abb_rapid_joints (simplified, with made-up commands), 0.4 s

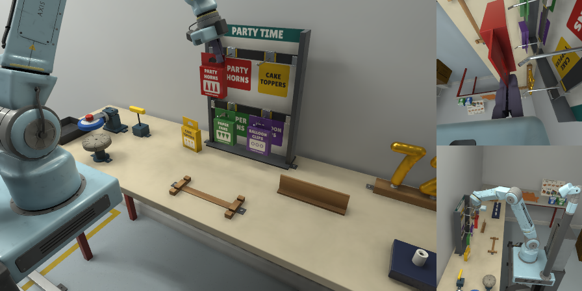R joints -3 24 -29 96 -26 65 54, 530 -215 384, 0 -34 -94, 100 1 0, 1. Torso joints 587. Camera -190 -647 598, 73 45 -52, 52 -86 -3
MoveAbsJ [-3.2,24.1,-28.7,95.7,-26.2,64.6,53.9], v10, fine, tool0;
g_MoveTo 1.1;
Set_torso [586.9];

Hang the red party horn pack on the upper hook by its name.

MoveAbsJ [-2.8,26.7,-28.1,92.0,-25.5,66.2,53.4], v60, fine, tool0;
g_MoveTo 0.0;
